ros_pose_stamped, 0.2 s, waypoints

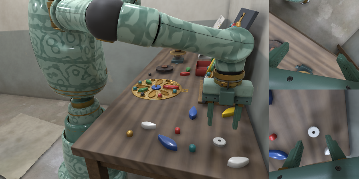R 520 -504 74, 0 -1 -100, 90 -43 0, 52. L 353 359 221, 1 0 -100, 0 100 0, 110. Base. Camera 281 -929 388, 1 91 -41, 100 -5 -8
right_pose: {position: {x: 0.5201, y: -0.5038, z: 0.0738}, orientation: {x: 0.845, y: 0.535, z: -0.002, w: 0.003}}
right_gripper: {position: 0.0517}
left_pose: {position: {x: 0.3525, y: 0.3589, z: 0.2210}, orientation: {x: 0.000, y: 1.000, z: 0.001, w: 0.006}}
left_gripper: {position: 0.1100}
base: {forward: 0.0000, left: 0.0000, turn_left: 0.000}

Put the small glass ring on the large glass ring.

right_pose: {position: {x: 0.5202, y: -0.5037, z: 0.0522}, orientation: {x: 0.845, y: 0.535, z: -0.002, w: 0.004}}
left_pose: {position: {x: 0.3527, y: 0.3589, z: 0.2209}, orientation: {x: 0.000, y: 1.000, z: 0.000, w: 0.000}}
base: {forward: 0.0001, left: -0.0001, turn_left: 0.001}
